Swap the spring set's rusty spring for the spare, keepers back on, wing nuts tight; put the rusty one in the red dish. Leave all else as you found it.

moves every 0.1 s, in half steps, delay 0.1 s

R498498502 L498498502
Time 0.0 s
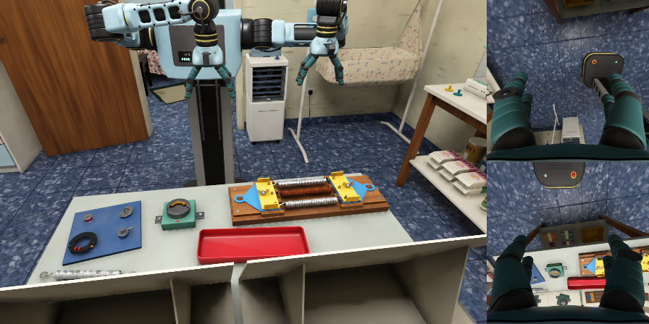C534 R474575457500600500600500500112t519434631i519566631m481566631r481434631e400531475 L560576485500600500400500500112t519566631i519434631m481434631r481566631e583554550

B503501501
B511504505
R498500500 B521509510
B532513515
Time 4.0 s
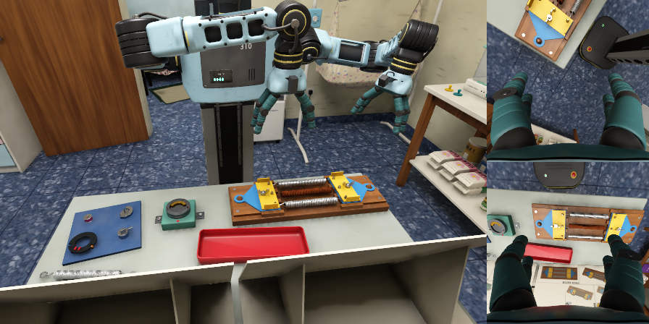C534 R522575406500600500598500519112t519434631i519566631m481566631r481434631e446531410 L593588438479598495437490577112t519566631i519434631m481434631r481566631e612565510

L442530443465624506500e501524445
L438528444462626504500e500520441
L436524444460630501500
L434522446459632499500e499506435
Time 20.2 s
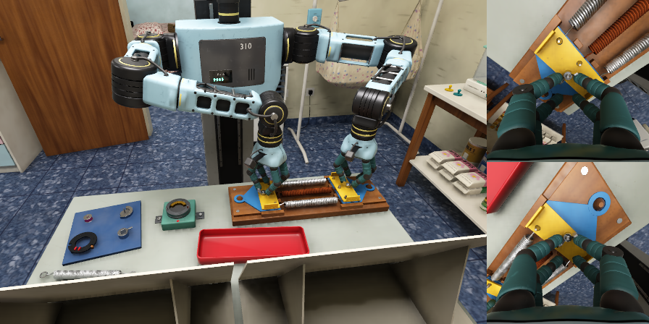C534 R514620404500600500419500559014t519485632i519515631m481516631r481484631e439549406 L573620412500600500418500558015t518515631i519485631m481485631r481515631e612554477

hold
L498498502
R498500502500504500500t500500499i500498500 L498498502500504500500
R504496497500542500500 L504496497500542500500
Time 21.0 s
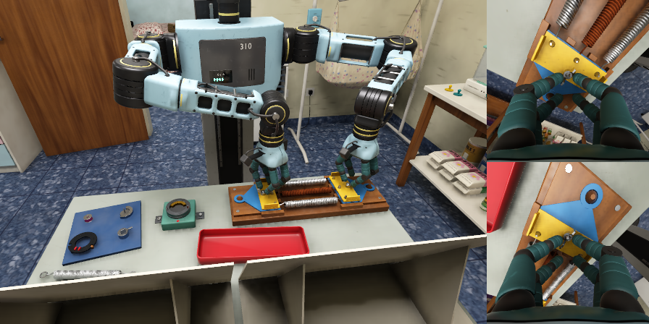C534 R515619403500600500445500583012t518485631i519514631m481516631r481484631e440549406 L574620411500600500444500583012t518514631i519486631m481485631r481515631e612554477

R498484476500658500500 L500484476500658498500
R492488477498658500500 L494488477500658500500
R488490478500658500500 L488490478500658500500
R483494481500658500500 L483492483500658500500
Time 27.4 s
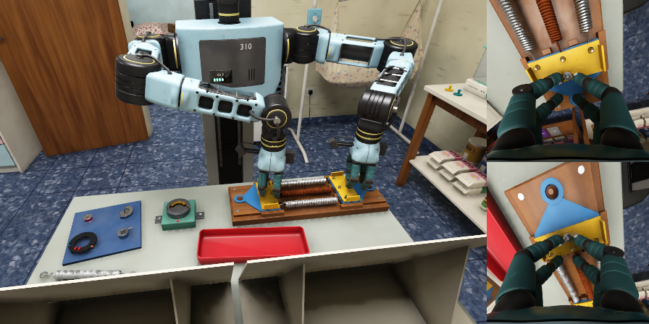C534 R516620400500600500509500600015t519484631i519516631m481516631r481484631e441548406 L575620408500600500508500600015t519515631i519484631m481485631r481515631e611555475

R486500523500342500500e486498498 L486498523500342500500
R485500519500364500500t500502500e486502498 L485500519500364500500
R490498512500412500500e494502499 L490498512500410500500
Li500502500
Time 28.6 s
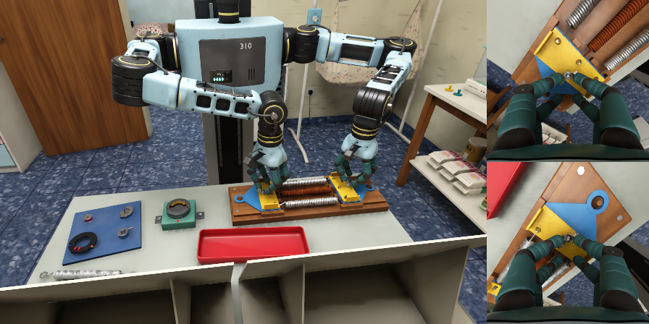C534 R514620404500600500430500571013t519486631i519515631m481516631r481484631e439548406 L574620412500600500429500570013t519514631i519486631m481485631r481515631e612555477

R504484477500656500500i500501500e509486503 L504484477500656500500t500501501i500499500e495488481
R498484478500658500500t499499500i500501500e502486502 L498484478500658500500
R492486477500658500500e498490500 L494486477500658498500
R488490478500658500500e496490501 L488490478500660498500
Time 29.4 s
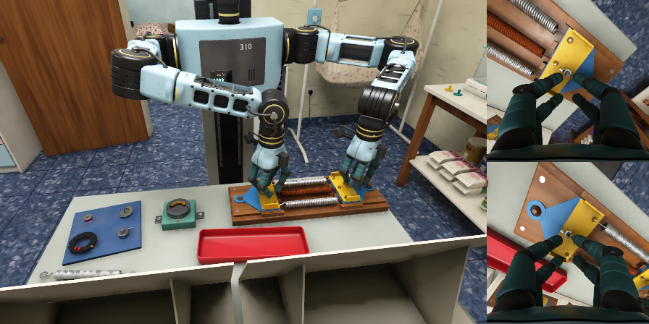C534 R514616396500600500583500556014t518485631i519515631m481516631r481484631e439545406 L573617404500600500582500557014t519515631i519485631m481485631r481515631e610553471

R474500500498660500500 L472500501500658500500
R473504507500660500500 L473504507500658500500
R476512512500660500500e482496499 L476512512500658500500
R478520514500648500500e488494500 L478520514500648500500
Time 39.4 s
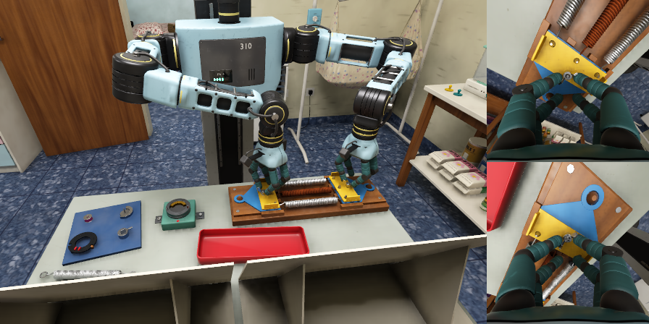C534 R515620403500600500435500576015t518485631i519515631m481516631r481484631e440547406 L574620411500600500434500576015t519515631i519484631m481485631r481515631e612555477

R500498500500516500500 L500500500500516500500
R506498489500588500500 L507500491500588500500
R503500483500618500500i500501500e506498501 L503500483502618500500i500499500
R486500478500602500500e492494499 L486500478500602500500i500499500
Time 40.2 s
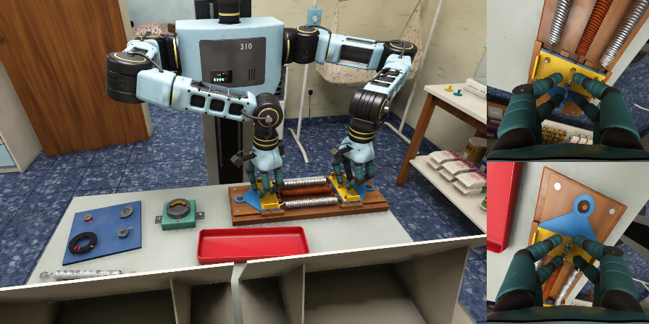C534 R511620400500600500453500588015t519485631i519515631m481516631r481484631e436547405 L570620408500600500453500588014t519515631i519485631m481485631r481515631e610556472

R498498502
hold
hold
Rt500505500i500495500m500494500r500506500 Lt500496500i500505500m500505500r500495500
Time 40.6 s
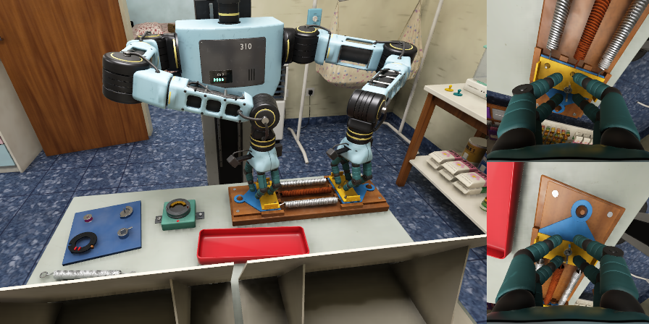C534 R510620400500600500456500590015t519485631i519515631m481516631r481484631e435547405 L569620408500600500455500589014t519515631i519485631m481485631r481515631e610557471

hold
Rt500505500i500495500m500494500r500506500 Lt500496500i500505500m500505500r500495500
Rt500505500i500495500m500494500r500506500 Lt500496500i500505500m500505500r500495500
Rt500505500i500495500m500494500r500506500 Lt500496500i500505500m500505500r500495500
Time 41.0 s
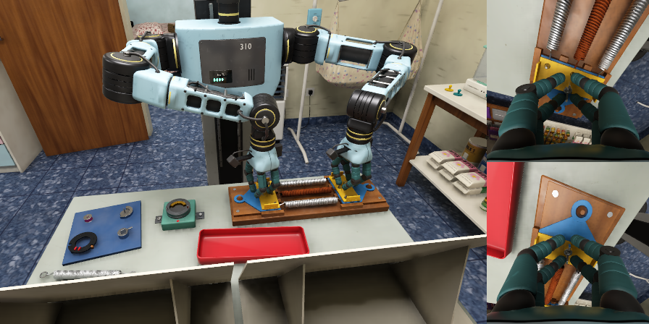C534 R510620400500600500456500590007t519489631i519512631m481511631r481489632e435546405 L569620408500600500455500589007t519511631i519488631m481488631r481511631e610557471

Rt500505500i500495500 Lt500496500i500505500m500505500r500495500
R498500500500490500500t500501499i500499499m500497498r500503498 L498498500500492500500t500499500i500502500m500501500r500499500
R498500500500470500500t500504497i500492496m500490495r500511495 L498498498500474500500t500496498i500505497m500507496r500493496
R500496500498462500500t500510495i500484492m500481490r500519490 L500496498498464500500t500491495i500513493m500515492r500485492e500494498
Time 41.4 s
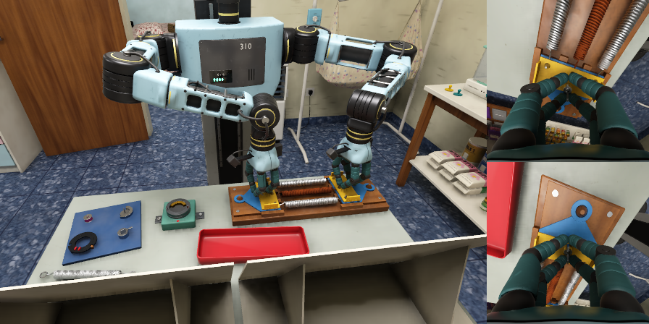C534 R510620400500600500455500589000t519494631i519508631m481508632r481492632e435546405 L569620408500600500454500589000t519508631i519493631m481491632r481508632e610557471

R500492500498470500500t500511494i500482490m500479488r500521488 L500492498t500485492i500520488m500522487r500478487
R498486502t500504499i500493497m500489495r500511495 L498486500498484500500t500491496i500513493m500516492r500484492
R498478502500494500500t499500500i500499499m500494498r500505498 L498478502t500499499i500503498m500506497r500494497
R496478503 L498476502t500501500i500500499m500504498r500496498
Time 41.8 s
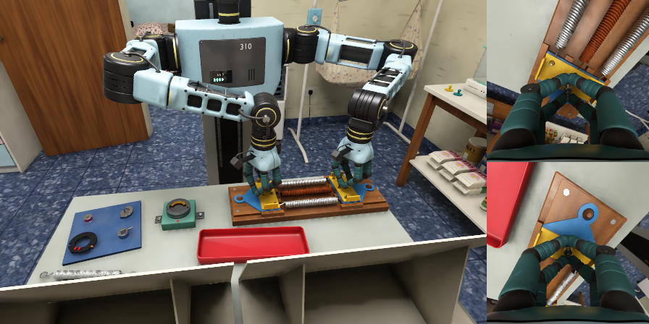C534 R510619399500600500440500580000t519495630i519506630m481507631r481493631e436546405 L569619407500600500441500581000t519506630i519495630m481493631r481507631e610556472

R498484500t500500499r500506497
Rm500494497 Lm500505498
R498496500 Lr500495498
Lt500494498i500509496m500512495r500488495
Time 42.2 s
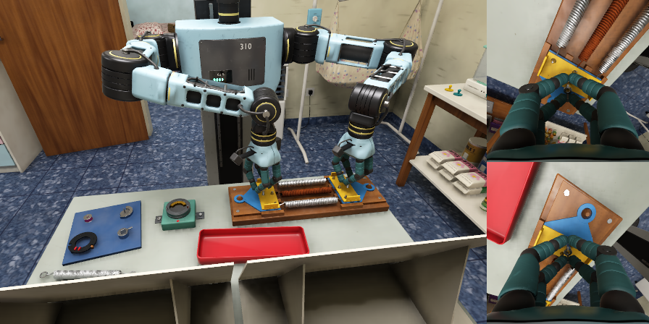C534 R510616399500600500440500580000t519493630i519507630m481508632r481492632e435545405 L569617407500600500440500580000t519508630i519494630m481492631r481508631e610555472

Lt500489494i500517491m500520489r500480489
Rt500502500
R494496501500502500500 L500496502500502498500t500497498i500506497m500510495r500490495
R489490498500508500500i500497499 L506488501500508498500t500501501i500499500m500504499r500496499
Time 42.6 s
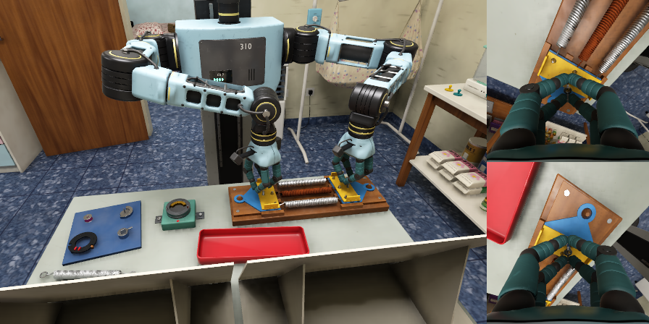C534 R510616399500600500440500580000t519493630i519507630m481508631r481492631e435545405 L569617407500600500440500580000t519506629i519495629m481493630r481507630e610555472

R481484493500516500500 L516484497500516500500t500501501
R467486487500526500500 L529484493500526500500
R454490481500536500500e462488500 L543490491500536500500t500498499i500504499m500508497r500492497
R445496477500542500500 L551496489500542500500t500492496i500513494m500516492r500484492
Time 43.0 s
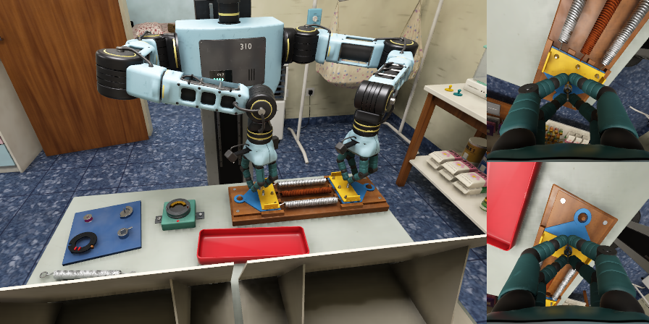C534 R507614398500600500448500585000t519493630i519507630m481508631r481492631e433544405 L573615407500600500448500585000t519508630i519493630m481492631r481508631e611554473

R443500473500546500500 L555500489500546500500t500487493i500520488m500524486r500476486
R443504475500546500500 L557504488500546498500t500492496i500512493m500516491r500484491
R445510475500544500500 L553508489500544498500t500499500i500501499m500506497r500494497
R450518480500540500500 L547516490500540498500t500502500i500498500m500504498r500496498
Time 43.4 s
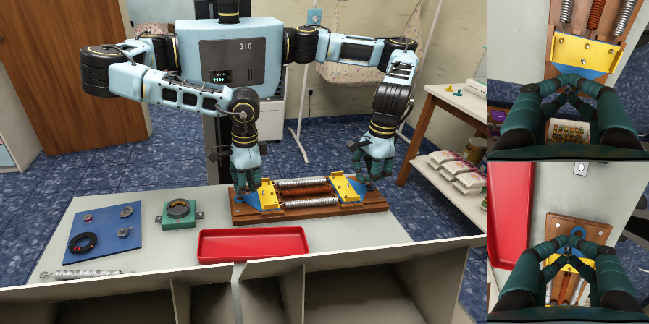C534 R498614394500600500471500596000t519493630i519507630m481508631r481492631e425543406 L582615404500600500471500596000t519507629i519496629m481493631r481507631e611554475

R461526484500532500500 L535524492500530498500i500499500
R476534490 L522534496500518498500t500501500
R489538496 L510538500t500495498i500507496m500512494r500488494
R496536501 L502534502t500489495i500516491m500520489r500480489
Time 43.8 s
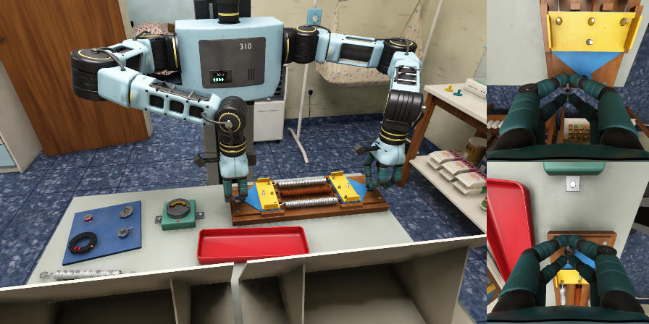C534 R492619391500600500487500599000t519493630i519507630m481508631r481492631e419545406 L588619403500600500487500599000t519509630i519494629m481492631r481508631e611555475

R496526503 L498526502t500487494i500518490m500523487r500477487
R496516503 L496514503500500500500t500494497i500510495m500516492r500484492
Lt500501501i500500501m500506498r500494498
Lt500503501i500498501m500504499r500496499
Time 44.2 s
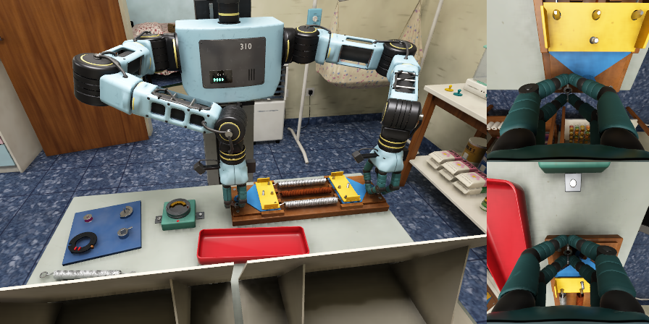C534 R492623391500600500488500599000t519493630i519507630m481508631r481492631e420548406 L588624403500600500488500599000t519507629i519496628m481493630r481507630e611557475

Li500498501
Lm500505498r500495498
Lt500495497i500507496m500512494r500488494
Ri500498499m500495498r500505498 Lt500494497
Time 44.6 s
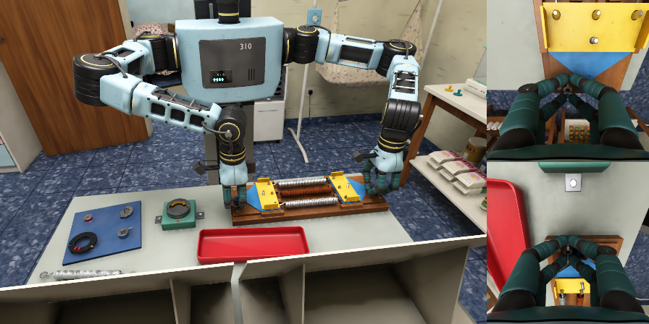C534 R492624391500600500488500599000t519493630i519507630m481508631r481492631e420548406 L588624403500600500488500599000t519510630i519494629m481492631r481508631e611557475

Rt500498500i500502500m500499499r500501499 Lt500499500i500500499m500505497r500495497
Rt500493501i500506501m500505500r500495500 Lt500507502i500491503m500496500r500504500
Rt500492501i500508501m500507500r500493500 Lt500509502i500488503m500493500r500508500
Rm500507500r500493500 Lm500492501r500508501
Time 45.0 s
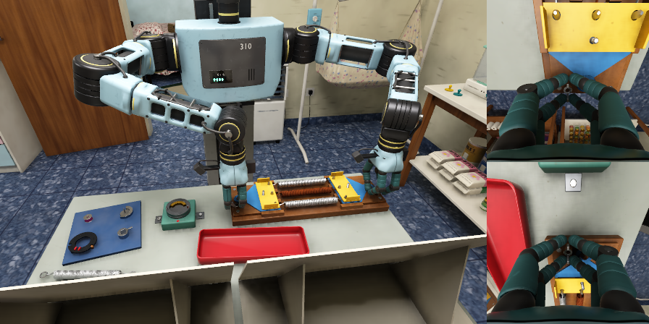C534 R492624391500600500488500599005t519489631i519510631m481510631r481490631e420548406 L588624403500600500488500599003t519511630i519491629m481491631r481509631e611557475

Rm500504500r500496500 Li500494501
Lt500501500m500498500r500502500
Li500499500
R498492500e504492499 L498492500t500499500i500501500
R498480500e502482502 L498480500i500501500
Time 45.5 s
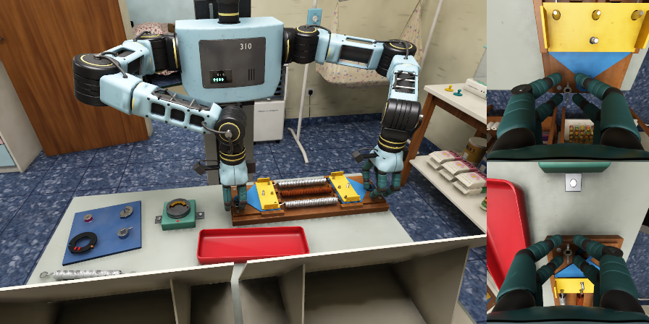C534 R492624391500600500488500599014t519485631i519515631m481515631r481485631e420548406 L588624403500600500488500599017t519517631i519484631m481485631r481515631e611557475

R498468502e500482502 L498468500e500486500
R498466502e498486502 L498466502t500499500i500501500e500490500
R498468502 L498470502
L498482502
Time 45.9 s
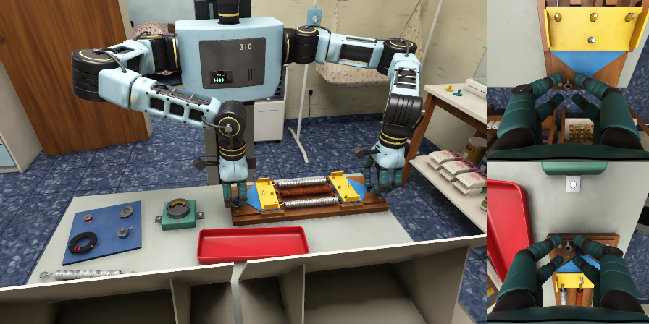C534 R492620391500600500488500599014t519485631i519515631m481515631r481485631e419545406 L588620403500600500488500599015t519516631i519484631m481485631r481515631e611555475

hold
hold
hold
R498494502t500496500i500504500m500504500r500496500 L494486501500512498500t500505500i500495500m500494500r500506500
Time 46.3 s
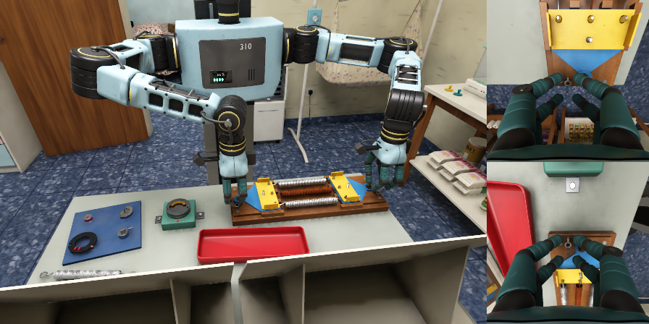C534 R492617391500600500488500599014t519485631i519515631m481515631r481485631e419544406 L588618403500600500488500599014t519515631i519485631m481485631r481515631e612554475

R498488502t500484500i500516500m500516500r500484500 L490476504500528498500t500517500i500483500m500482500r500517500
R503480504500500498500t500473500i500527500m500527500r500473500 L481472505499556496500t500528500i500471500m500471500r500529500
R509476505501500496500t500465500i500535500m500535500r500464500 L475474506499582494500t500536500i500464500m500464500r500536500
R518476509501500494500t500463499i500539499m500539499r500461499 L469480507498606490500t500534501i500462500m500463500r500538500
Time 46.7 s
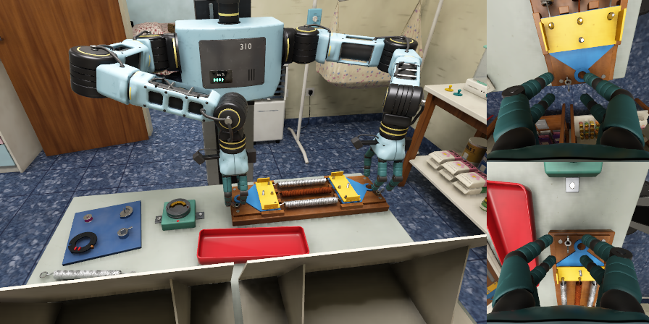C534 R492616391501600500488500599051t519466632i519532632m481532632r481468632e419544406 L586615403502600500507500600053t519536631i519466632m481466632r481534632e612554476

R527476514503500491500i500528499 L467482508496620490500t500522500
R538480518502500489500 L465486508494626491500t500513499e503492506
R546482523502500486500 L463490508492628491500t500505499
R551486524501500484500 L463492508493628493500
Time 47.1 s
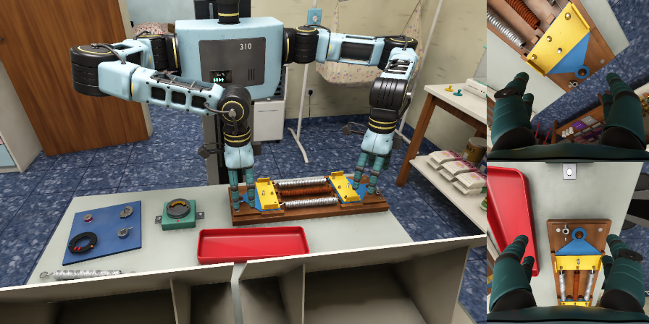C534 R497612393505600501488500599112t519435631i519565631m481565631r481435631e420543406 L581612404505600495567501574112t519565631i519435632m481435632r481566632e612553476

R553492525501500484500 L463496510491628495500
R551496524501500484500e518506497 L465496508491628497500
R548500522503500483500e518508497 L465498510489628498500
R544502521502500486500e516508497 L465498510490628500500
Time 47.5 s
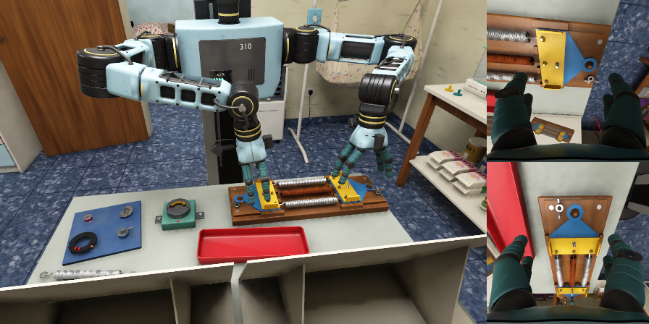C534 R507611397514599502488500599112t519434631i519566631m481566631r481434631e423544406 L576611405501599487599500511112t519566631i519434631m481434631r481567631e612553479

R540506520502500486500e516512497 L465500508488628502500
R536508518502500487500e518508499 L467502508491628506500
R531510515502500489500e516510499 L466504506491626508500
R527514514500500490500e514514498 L468506505493620507500e501504492
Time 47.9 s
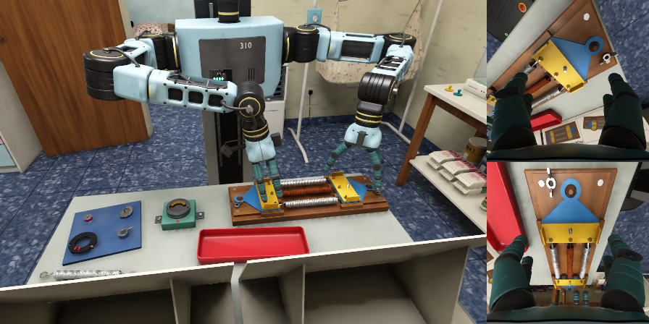C534 R514612400521598503488500599112t519434631i519566631m481566631r481434631e426545405 L570612406489598485581500442112t519566631i519434631m481434631r481567631e613553481

R522514510501500492500 L470508505493610507500
R514516508 L474510504495594507500
R507518505 L479514506497578507500
R503516504500500498500 L485518505499556504500
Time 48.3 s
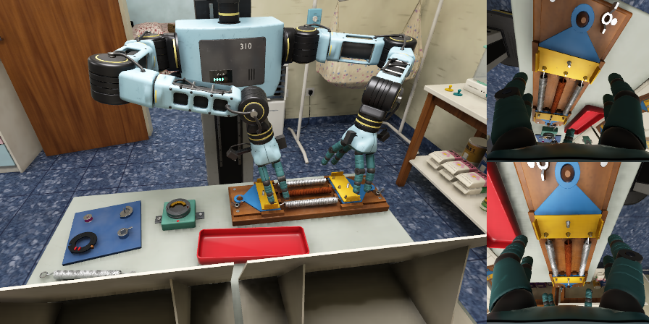C534 R517614401525597504488500599112t519434631i519566631m481566631r481434631e428547405 L565613407477597492534500406112t519566631i519434631m481434631r481567631e613553480

R501514504 L489522504499536504500
R498514502 L492522501498518502500
R496516503 L494522503
R496518503 L496520503
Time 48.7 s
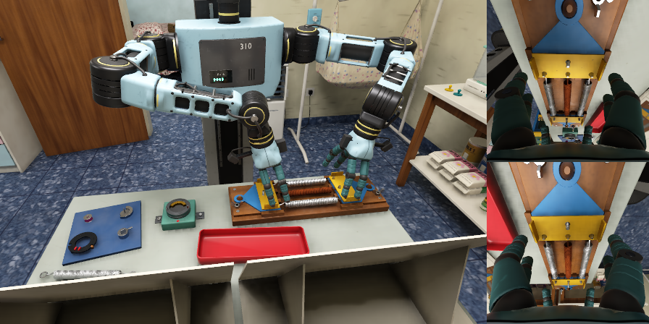C534 R518617401525597504488500599112t519434631i519566631m481566631r481434631e429549405 L564617407474596497513500401112t519566631i519434631m481434631r481567631e612555477

R498520502 L498520502
R498518502 L498518500
R498516502 L498514500
L498508500
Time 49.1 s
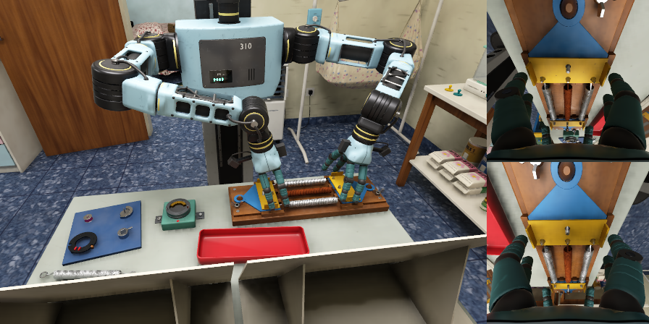C534 R518620401525597503487500599112t519434631i519566631m481566631r481434631e429550405 L564620407474596497513500401112t519566631i519434631m481434631r481567631e612556477

hold
L498500502
R498500500
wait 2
Rt500512500i500488500m500488500r500512500 Lt500488500i500512500m500512500r500488500
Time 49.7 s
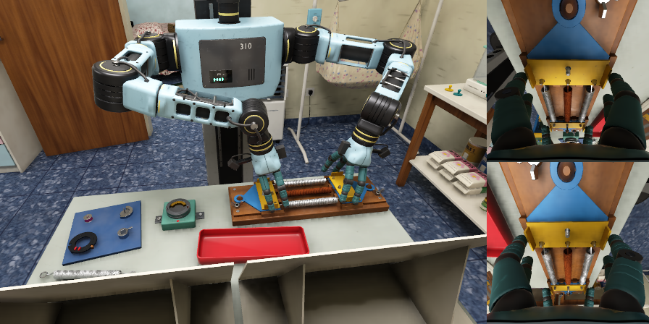C534 R518621401525597503488500599112t519434631i519566631m481566631r481434631e429551405 L564621407474596497513500401112t519566631i519434631m481434631r481567631e612556477

hold
Rt500509500i500492500m500489500r500511500 Lt500491500
Rt500501502i500493503m500499502r500501502 Lt500499501i500504502m500499500r500501500
Rt500505503i500485505m500495503r500505503 Lt500495503i500512505m500503503r500497503
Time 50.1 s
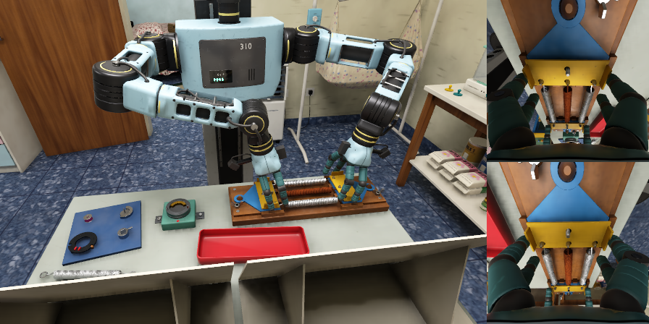C534 R518621401525597503488500599107t519440630i519563630m481555631r481445631e429551405 L564621407474596497513500401107t519560630i519437630m481445632r481556632e612556477

Rt500510504i500479506m500489504r500511504 Lt500489504i500519506m500511504r500489504
Ri500482505 Lt500487503i500520505m500514503r500486503
Rt500514503i500481504m500489501r500511501 Lt500487502m500512501r500488501
R498496500i500481503 L498496500i500520503
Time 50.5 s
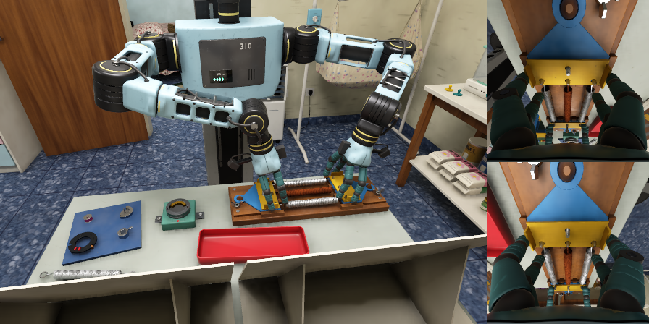C534 R518621401525597503488500599107t519439631i519561632m481546635r481454635e429551405 L564621407474596497513500401106t519561631i519438632m481454635r481547635e612556477

R498492502i500480503 L498492500
R498484502 L498484502
R496478503 L498478502
R496474503 L498472502
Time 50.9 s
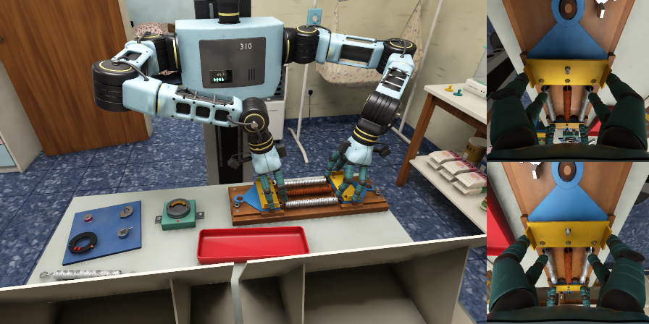C534 R518620401525597503488500599106t519440632i519562631m481541635r481459635e429551405 L564620407474596497513500401106t519560631i519438631m481458635r481542635e612556477

R496472503 L496472503
R498476502 L496476503
hold
hold
